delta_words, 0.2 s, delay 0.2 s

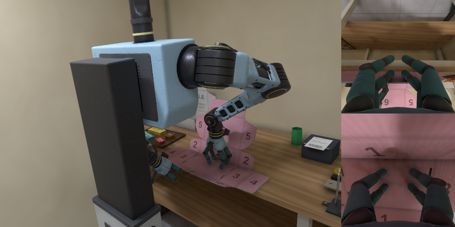R 150 588 1068, 3 99 14, 71 8 -70, 45, tips 19 -31 131, 19 31 131, -19 29 131, -19 -31 131. L -42 604 1020, 49 74 46, -69 0 73, 14, tips 19 15 131, 19 -15 131, -19 -15 131, -19 15 131. Base. Camera 1410, -3 31 95, 100 10 0

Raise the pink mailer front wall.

R down 12 tipaway 2 tipleft 1 open 1t500500500i500501500m500507504r500500500 L right 27 up 42 away 25 tipnear 11 tipleft 12 open 1t500500500i500499500m500500500r500500500 B500500500
